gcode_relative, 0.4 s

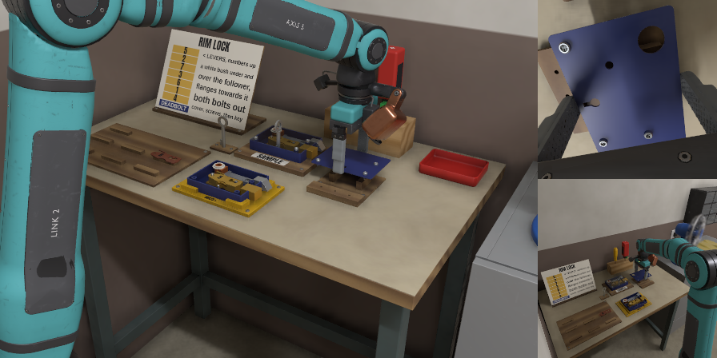R 645 -301 49, 0 0 -100, 99 -15 0, 96. Camera -406 -599 582, 80 36 -47, 41 -91 0

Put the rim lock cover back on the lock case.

G91 G1 X-58.2 Y88.4 Z14.2 A-0.2 B-0.1 C0.0 S89.7
